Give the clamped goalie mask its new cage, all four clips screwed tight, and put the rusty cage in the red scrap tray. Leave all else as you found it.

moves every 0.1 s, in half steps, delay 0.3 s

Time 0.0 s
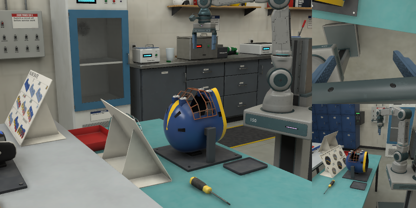C512 R560527711500600499430501571110e645466689

hold
R513500469
R533500421
R550500385
R554500377
R552500381500500500500
R552500381
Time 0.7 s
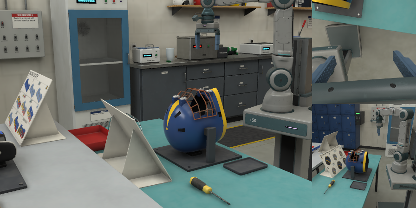C512 R567527693500600500430500571110e654466687

R552500378
R552500378
R551500380
R551500380e514502491
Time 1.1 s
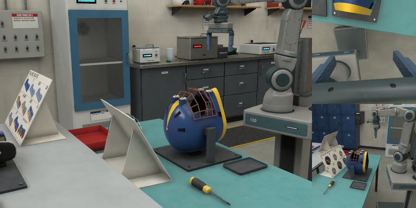C512 R578527668500600500430500571110e664467685

R551500377
R551500377500500500500
R551500380
R551500380
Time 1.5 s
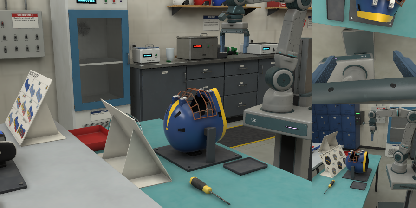C512 R588527645500600500430500571110e667467684

R551500377497500500500
R550500375
R550500378
R550500378
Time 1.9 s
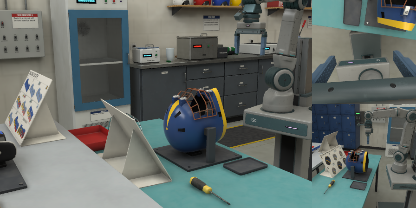C512 R599527619500600501430499572110e661466683

R546498384
R543498392497500500500
R532500416
R520502449
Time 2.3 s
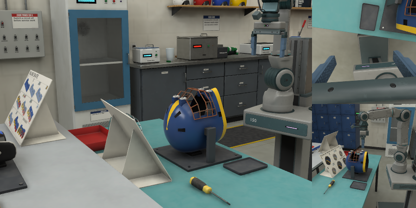C512 R610527594500600501430499571110e642467676

R509500477
hold
hold
hold
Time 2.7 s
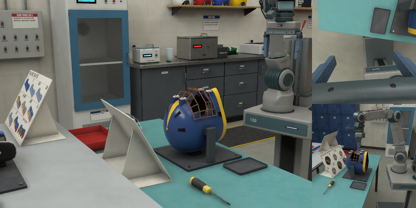C512 R615527582500600500430500572110e632470668

hold
R500494500
R500482500e496484501
R500466500e496466501
R498452501e498456501
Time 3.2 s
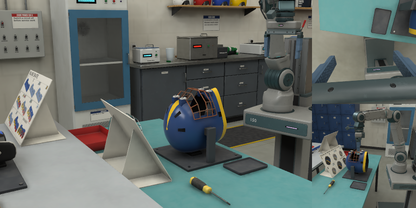C512 R615526582500600500430500571110e632470668

R500448500e500456500
R500452500e500456500
R500456500e500456500
R500456500e500458500
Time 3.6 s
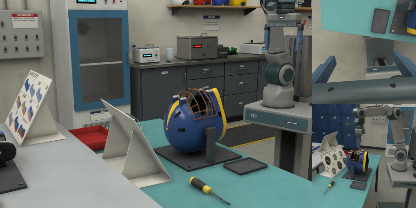C512 R615517582500600500430500571110e631462669

R500460500e500458500
R500472500e500458500
hold
hold
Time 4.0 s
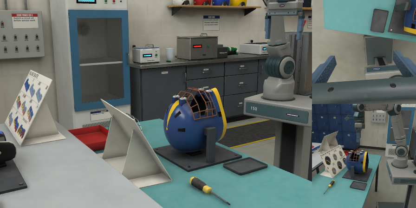C512 R615507582500600500430500571110e631453668

hold
hold
hold
R472540492497518500460
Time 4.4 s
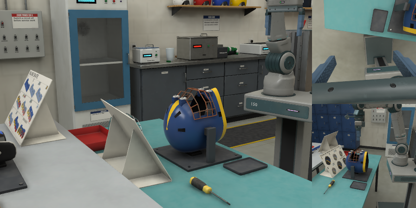C512 R615506582500600500430500572110e631450669

R443584482495536497460
R427606478493544495460
R428606476493544495479
R432604478493542495500
R432604478494542492500
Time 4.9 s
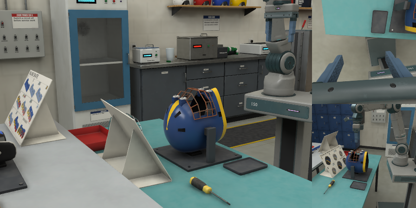C512 R605521579502600497447503585056e625452666

R430604478494544492500e436536470
R430606478495544494500
R431606477495544494500
R433604475494544492500
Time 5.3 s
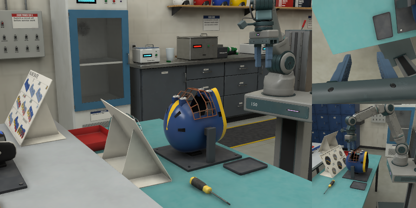C512 R593541575505600493472508596048e613458659

R432604478495544491500
R431604479495544491500
R430604478495542491500
R430604475497542490500e441576466
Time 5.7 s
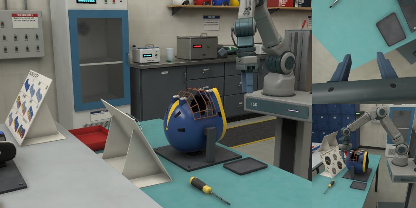C512 R578563570508599489505511599048e600469651

R431604477497544490500e441582466
R430606478497544490500
R431604477497542487500
R431604477497542487500
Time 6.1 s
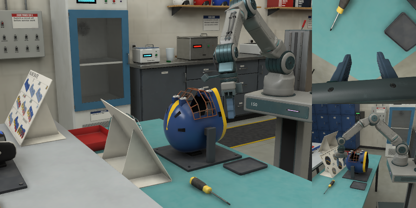C512 R564586565511598484536511593048e588485643

R428606476498544488500
R430604478498544488500
R435596478498540488500
R443584482498534488500
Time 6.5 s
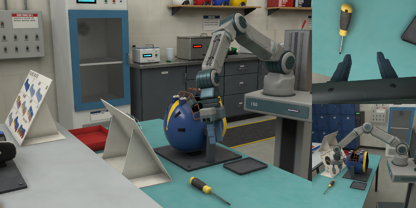C512 R548611561514597479567506574048e579506636

R463558487499524493500
R478532492499514496500
R489510496
hold
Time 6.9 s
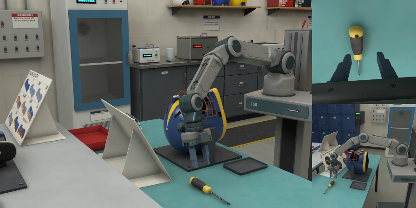C512 R537629557517595475583500555048e575528631

hold
hold
hold
R500532500498500501494
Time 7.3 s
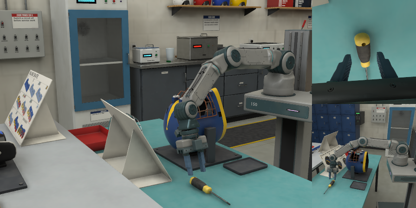C512 R535631557517595474585499553048e575531631

R499562498
R500564497
R500542497
R502520499
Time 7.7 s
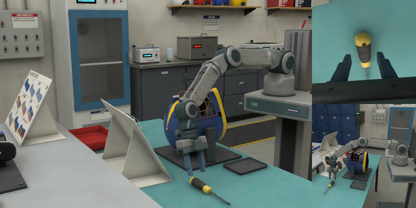C512 R535637557516595474585500553042e575536630

R502508499500500500492
hold
R501500502500500500492
hold
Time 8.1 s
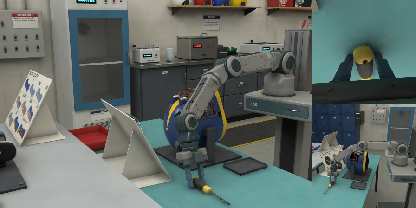C512 R535643556516595474585500553034e575542629

R496492501503498503500
R477454506518488516500
R456410510536478530492
R447384508547470547500
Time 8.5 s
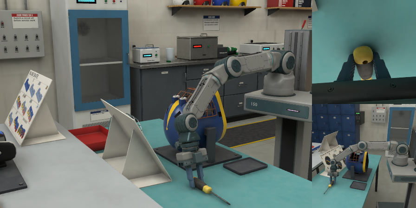C512 R535643556516595474585500553033e576541629

R450384505552464556500
R461390496554462559500
R475400489553464560500e572480440
R497420487544466559500e577450452
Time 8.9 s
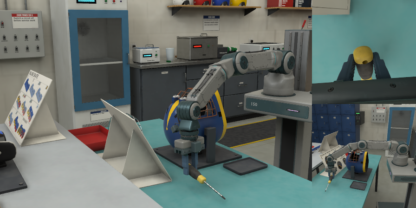C512 R526625558493600501573504568033e586533618

R512438493533468558500e589424457
R526450497526468559500
R540458498528468562500
R547472497530470561500
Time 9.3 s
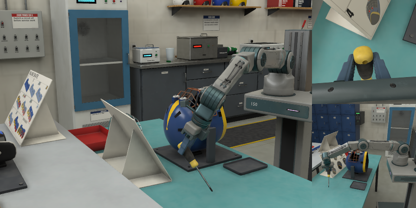C512 R523605556445579526548504588033e602523607

R545492494525478549500
R539508494518484537500
R532520494510488528500
R525520495505492519500
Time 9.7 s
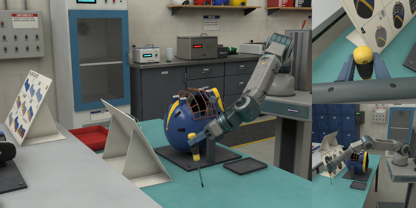C512 R531599556416548524528502596033e627520597

R513518497
R509522498498498486500
R519528497491500458500
R531532497486500436500
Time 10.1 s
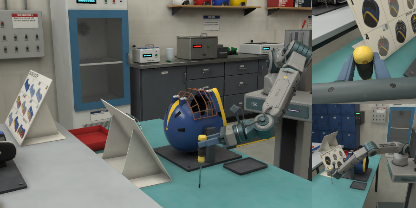C512 R537600555406529520521500598033e636527594

R529532497487500428500
R520528499488500426500
R510524499487500428500
R498520501485500426500e367474574
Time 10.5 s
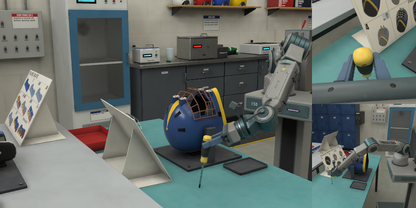C512 R541602553419556516520501598032e627511600

R484518506485500426500
R472514507485500426500
R468514508484500428500
R474512509486498439500
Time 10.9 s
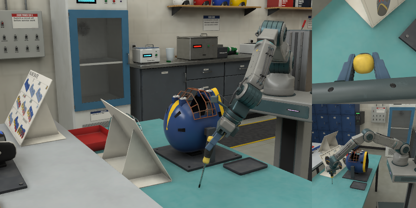C512 R543604553455589510521500598031e603504613

R487512506491498464500
hold
hold
R506512498
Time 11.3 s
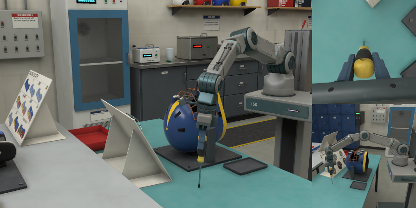C512 R536604555498600499521501598032e585515623

R509512498
R516514497
R519514497
hold
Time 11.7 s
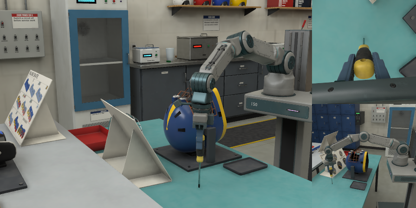C512 R537604555498600500521501598031e585516623

hold
hold
R508466522500516497490
R513422547500536497500
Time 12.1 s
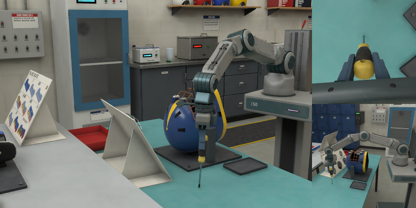C512 R539605554498600499521501598032e586514623

R514390569499552498500
R518392584499562498500e522380567
R519398588499566498500
R520398590499566498500
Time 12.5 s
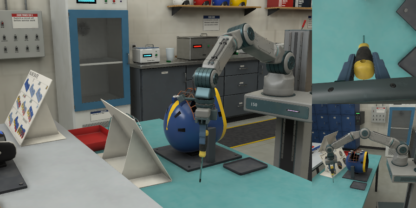C512 R541592562499600500542501591031e588498630

R520398590502568499500
R519398588502568499500
R519400588500568500500
R519398591500568500500
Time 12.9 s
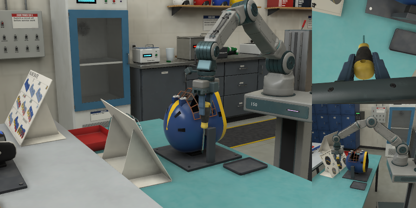C512 R545570581499600500580501560031e597475644

R519398591499568498500
R517398590499568498500
R520394596500572500500
R523390600500574500500
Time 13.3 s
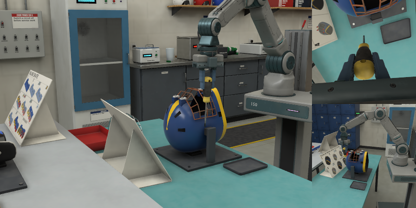C512 R549552597499600500598501521031e611460657

R523396603500576500500
R522414604502574499500
R521448597502564499500
R519480586500552500500
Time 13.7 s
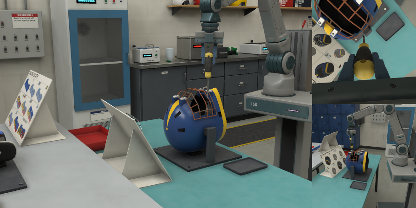C512 R553527620499600500593501462031e626451670

R513510559500534500500
R507528533500518500500
R502528514502508499500
R501516507500504500500
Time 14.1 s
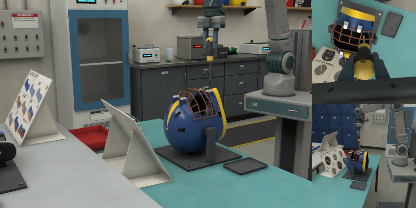C512 R557521637499600500573501431031e635447678

hold
hold
hold
R496506501
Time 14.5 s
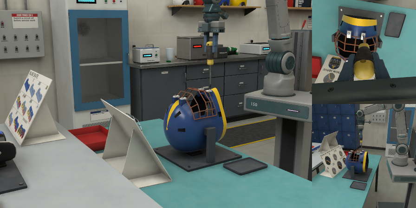C512 R558526640500600500569500427031e636447678

R494512502
R494514502
R497510500
R500510500
